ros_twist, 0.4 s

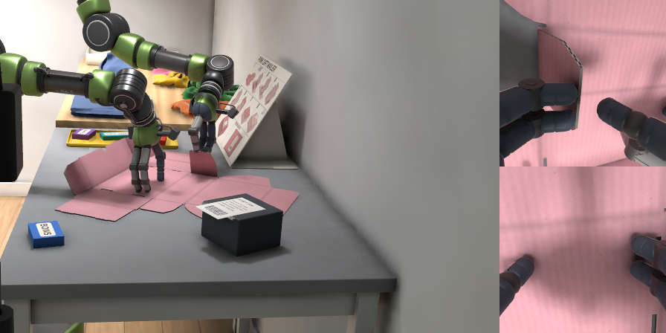R 535 -46 800, 15 -2 -99, 0 -100 2, 80, tips 0 -50 146, 12 47 147, -12 47 147. L 600 87 846, 2 -34 -94, 0 -94 34, 15, tips 0 19 129, 12 -13 128, -12 -12 128. Base. Camera 1168 -1414 1284, -27 92 -28, 95 30 7

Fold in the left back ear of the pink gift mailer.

right_twist: {linear: {x: 0.000, y: 0.000, z: 0.000}, angular: {x: 0.00, y: 0.00, z: 0.00}}
right_gripper: {position: 0.085}
right_thumb: {thumb_x: 0.000, thumb_y: 0.000, thumb_z: 0.000}
right_index: {index_x: 0.000, index_y: 0.000, index_z: 0.000}
right_middle: {middle_x: 0.000, middle_y: 0.000, middle_z: 0.000}
left_twist: {linear: {x: 0.000, y: -0.068, z: -0.070}, angular: {x: -0.51, y: -0.23, z: 0.13}}
left_gripper: {position: 0.020}
left_thumb: {thumb_x: 0.000, thumb_y: 0.000, thumb_z: 0.000}
left_index: {index_x: 0.000, index_y: -0.009, index_z: 0.003}
left_middle: {middle_x: 0.000, middle_y: -0.010, middle_z: 0.005}
cmd_vel: {linear: {x: 0.000, y: 0.000}, angular: {z: 0.000}}
